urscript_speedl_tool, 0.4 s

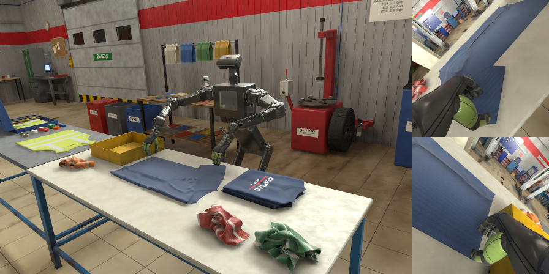R -411 683 1966, -1 100 0, -65 -1 -76, 41, tips 15 19 125, 21 75 126, 4 75 125, -13 76 122, -27 78 109. L 40 693 1747, 1 100 1, 83 -1 56, 46, tips 15 -17 124, 21 -77 125, 4 -77 125, -12 -78 121, -27 -80 109. Base. Camera 729, -2 29 96, 100 6 0

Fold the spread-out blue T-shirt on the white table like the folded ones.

speedl(in_tool([0.001, -0.009, 0.049, 0.00, 0.00, 0.00]), a=5) # right
rq_move(144) # right
set_thumb([0.000, 0.000, 0.000]) # right
set_index([0.000, 0.000, 0.000]) # right
set_middle([0.000, 0.000, 0.000]) # right
set_ring([0.000, 0.000, 0.000]) # right
set_little([0.000, 0.000, 0.000]) # right
speedl(in_tool([0.000, 0.005, 0.043, 0.01, 0.01, 0.01]), a=5) # left
rq_move(133) # left
set_thumb([0.000, 0.000, 0.000]) # left
set_index([0.000, 0.000, 0.000]) # left
set_middle([0.000, 0.000, 0.000]) # left
set_ring([0.000, 0.000, 0.000]) # left
set_little([0.000, 0.000, 0.000]) # left
set_base([0.000, 0.000, 0.000])
